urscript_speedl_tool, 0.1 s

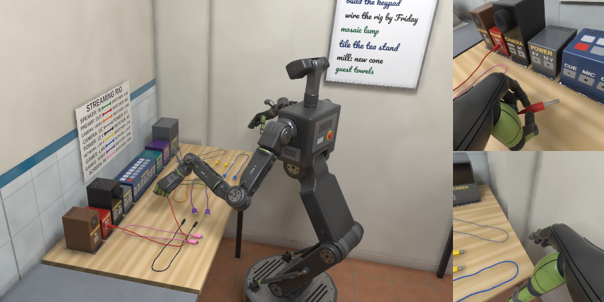R 201 847 2162, -40 88 -26, -52 2 86, 96, tips 15 -12 123, 21 106 124, 4 106 125, -13 107 122, -28 104 102. L -267 960 1591, -30 90 30, 70 0 71, 2, tips 18 -34 106, 19 -57 108, 7 -45 63, -10 -43 56, -22 -42 51. Base. Camera 1826, 2 42 91, 100 -4 0

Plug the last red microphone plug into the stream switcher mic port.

speedl(in_tool([0.000, 0.000, 0.000, 0.00, 0.00, 0.00]), a=5) # right
rq_move(0) # right
set_thumb([0.000, 0.000, 0.000]) # right
set_index([0.000, 0.000, 0.000]) # right
set_middle([0.000, 0.000, 0.000]) # right
set_ring([0.000, 0.000, 0.000]) # right
set_little([0.000, 0.000, 0.000]) # right
speedl(in_tool([0.052, 0.037, 0.033, 0.34, -0.02, -0.63]), a=5) # left
rq_move(255) # left
set_thumb([0.000, 0.000, 0.000]) # left
set_index([0.000, 0.000, 0.000]) # left
set_middle([0.000, 0.000, 0.000]) # left
set_ring([0.000, 0.000, 0.000]) # left
set_little([0.000, 0.000, 0.000]) # left
set_base([0.000, 0.000, 0.00])
